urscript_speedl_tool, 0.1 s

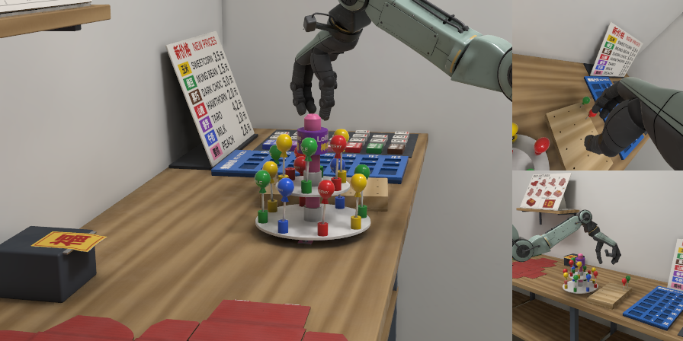R 110 279 1630, -1 100 1, -44 -1 90, 47, tips 19 23 149, 31 89 150, 8 89 150, -13 48 80. Base. Camera 1324, 0 24 97, 100 2 0

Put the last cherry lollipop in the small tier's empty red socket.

speedl(in_tool([-0.053, 0.210, 0.088, 0.04, 0.01, -0.04]), a=5)
rq_move(152)
set_thumb([0.000, 0.000, 0.000])
set_index([0.000, 0.000, 0.000])
set_middle([0.000, 0.000, 0.000])
set_ring([0.000, 0.000, 0.000])
set_base([0.000, 0.000, 0.00])
